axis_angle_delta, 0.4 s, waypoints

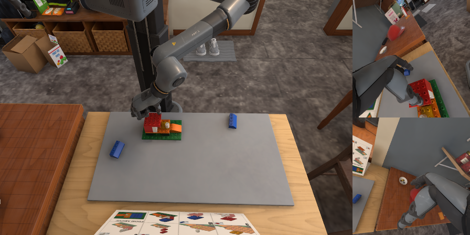R 527 42 475, 0 0 -100, 100 0 0, 96, tips 17 -13 122, 29 106 123, 6 107 125, -18 107 121. L 410 315 120, 1 0 -100, -63 77 0, 55, tips 17 2 124, 28 -94 126, 6 -44 75, -13 -40 67. Base. Camera 768 633 743, -51 -27 -81, -45 89 -2

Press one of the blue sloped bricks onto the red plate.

right position: -0.1 0.0 0.0; rotation: -0.28 -0.95 -0.11 0.1; thumb: 0.0 0.0 0.0
left position: -3.6 9.4 1.0; rotation: -0.01 0.00 1.00 20.3; gripper: 4.6; thumb: 0.0 -0.8 0.0; index: -0.1 0.8 -0.1; middle: 0.0 0.0 -0.1; ring: 0.0 0.0 -0.1
base: 0.0 0.0 0.0
